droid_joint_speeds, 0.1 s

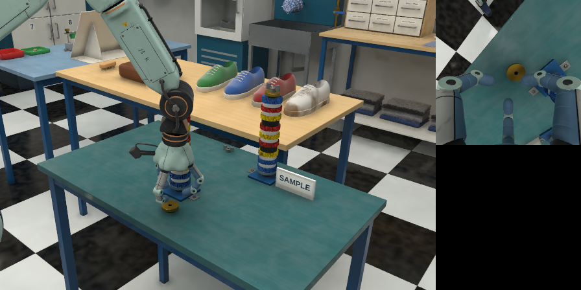R joints 33 41 104 17 33 -63, 394 -250 59, 0 10 -99, 96 26 3, 49, tips 0 -32 133, 28 16 133, -28 16 133. Torso joints 279. Base. Camera -248 -930 612, 70 58 -41, 65 -76 2

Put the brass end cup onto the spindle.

[-0.20, -0.05, 0.20, -0.44, -0.37, 0.06, 0.66, 0.000, 0.000, 0.000, 0.000, 0.000, 0.000, 0.000, 0.000, 0.000, 0.000, 0.000, 0.000, 0.00]
